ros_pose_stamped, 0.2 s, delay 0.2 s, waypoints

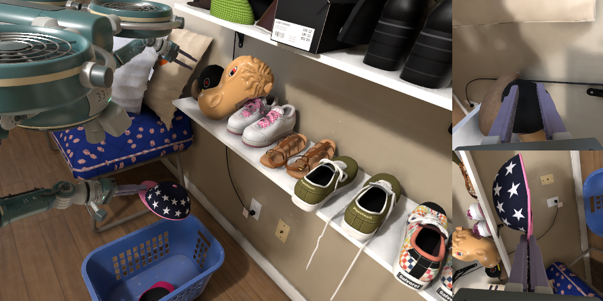R 230 -2 787, 69 65 -32, -45 3 -89, 1. L 245 637 1007, 74 47 -48, 39 27 88, 30. Camera 498 -675 1421, -3 84 -55, 99 11 12
right_pose: {position: {x: 0.2304, y: -0.0016, z: 0.7872}, orientation: {x: -0.681, y: 0.442, z: -0.135, w: 0.567}}
right_gripper: {position: 0.0014}
left_pose: {position: {x: 0.2449, y: 0.6365, z: 1.0073}, orientation: {x: 0.409, y: 0.756, z: 0.446, w: 0.250}}
left_gripper: {position: 0.0304}

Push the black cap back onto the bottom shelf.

right_pose: {position: {x: 0.2306, y: -0.0017, z: 0.7874}, orientation: {x: -0.682, y: 0.441, z: -0.135, w: 0.567}}
right_gripper: {position: 0.0000}
left_pose: {position: {x: 0.3035, y: 0.6807, z: 0.9967}, orientation: {x: 0.407, y: 0.756, z: 0.450, w: 0.246}}
left_gripper: {position: 0.0295}
